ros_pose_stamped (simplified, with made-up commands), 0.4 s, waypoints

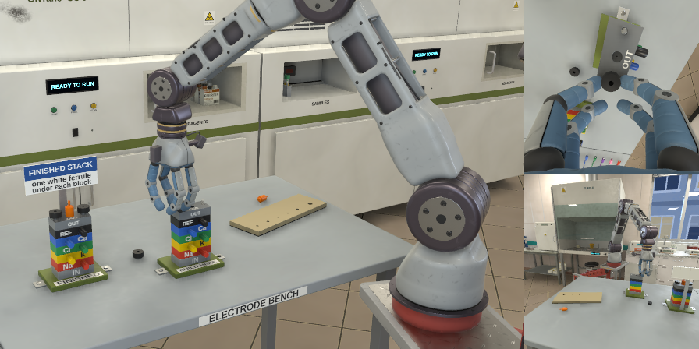R 720 -356 154, 1 0 -100, -58 82 -1, 20, tips 19 -18 147, 18 18 147, -18 15 146, -18 -14 145. Base. Camera 900 1036 699, -24 -91 -32, -97 25 3
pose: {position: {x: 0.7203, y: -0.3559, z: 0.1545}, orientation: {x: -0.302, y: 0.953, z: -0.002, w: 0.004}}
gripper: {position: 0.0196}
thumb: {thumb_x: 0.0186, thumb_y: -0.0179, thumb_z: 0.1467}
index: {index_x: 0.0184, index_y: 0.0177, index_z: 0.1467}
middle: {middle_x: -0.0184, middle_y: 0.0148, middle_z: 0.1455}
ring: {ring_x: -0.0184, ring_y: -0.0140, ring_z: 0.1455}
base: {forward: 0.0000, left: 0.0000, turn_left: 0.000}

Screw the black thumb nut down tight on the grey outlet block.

pose: {position: {x: 0.7229, y: -0.3661, z: 0.1549}, orientation: {x: -0.024, y: 1.000, z: -0.003, w: 0.003}}
gripper: {position: 0.0028}
thumb: {thumb_x: 0.0185, thumb_y: -0.0034, thumb_z: 0.1412}
index: {index_x: 0.0184, index_y: -0.0018, index_z: 0.1382}
middle: {middle_x: -0.0184, middle_y: -0.0013, middle_z: 0.1391}
ring: {ring_x: -0.0184, ring_y: 0.0026, ring_z: 0.1389}
